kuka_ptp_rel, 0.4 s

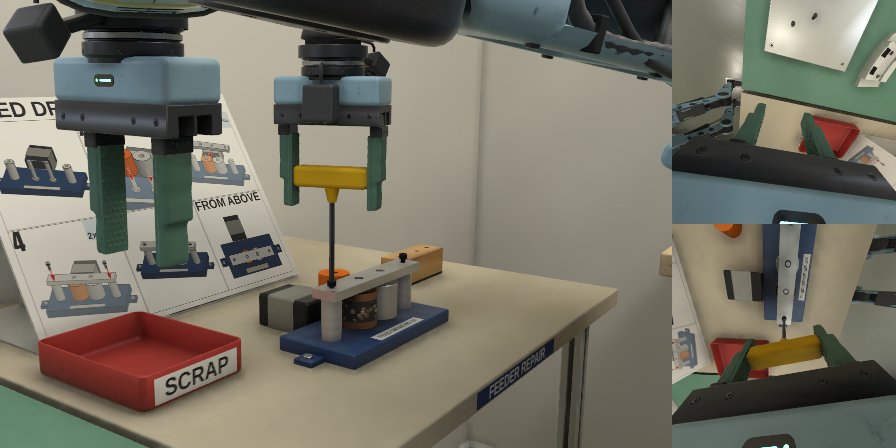R joints 137 -5 -109 74 119 -78 149, 481 88 170, 0 1 -100, -97 -23 0, 79. L joints 135 72 -101 111 -81 96 -55, 439 390 181, 1 0 -100, 100 -6 1, 50. Torso joints 433. Base. Camera 55 748 289, 53 -83 -19, -84 -54 0

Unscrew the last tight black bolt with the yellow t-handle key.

R: PTP_REL {A1 -0.12, A2 -0.29, A3 -0.23, A4 -0.15, A5 -0.26, A6 -0.03, A7 0.23}
R: GRIP(69.3)
L: PTP_REL {A1 -0.01, A2 -0.04, A3 -0.01, A4 -0.06, A5 0.00, A6 -0.01, A7 -0.02}
